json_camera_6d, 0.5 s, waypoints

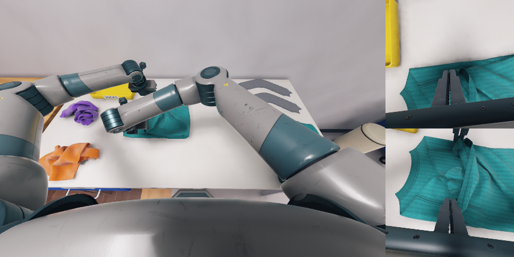R -256 -15 687, 1 4 100, 100 0 -1, 4. L -255 -186 798, 0 21 98, 100 0 0, 4. Base. Head 0 57. Camera 1436, 0 -54 -84
{"right": {"position": [-0.256, -0.015, 0.687], "rotation": [-0.003, -0.999, 0.041, 1.000, -0.003, -0.007], "gripper": 0.004}, "left": {"position": [-0.255, -0.186, 0.798], "rotation": [0.001, -0.977, 0.211, 1.000, 0.000, -0.004], "gripper": 0.004}, "base": [0.000, 0.000, 0.000], "head": [0.001, 1.000]}

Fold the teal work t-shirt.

{"right": {"position": [-0.262, -0.012, 0.692], "rotation": [-0.002, -0.999, 0.039, 1.000, -0.002, -0.001], "gripper": 0.006}, "left": {"position": [-0.261, -0.183, 0.802], "rotation": [0.001, -0.978, 0.211, 1.000, 0.001, -0.001], "gripper": 0.000}, "base": [0.000, 0.000, 0.000], "head": [-0.001, 0.999]}
